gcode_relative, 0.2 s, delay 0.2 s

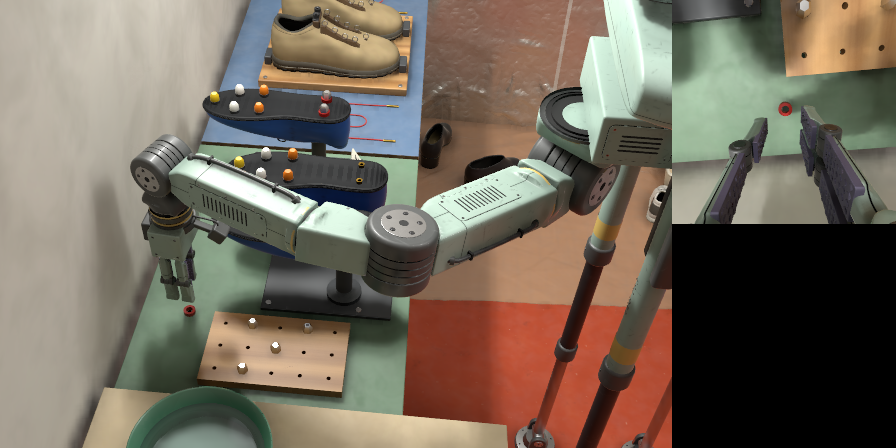R 820 142 838, 0 0 -100, 8 100 0, 34. Base. Camera 467 1027 1869, 9 -71 -70, -99 -12 0

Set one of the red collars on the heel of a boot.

G91 G1 X0.1 Y-0.2 Z-6.6 A0.0 B0.1 C-0.3 S34.2
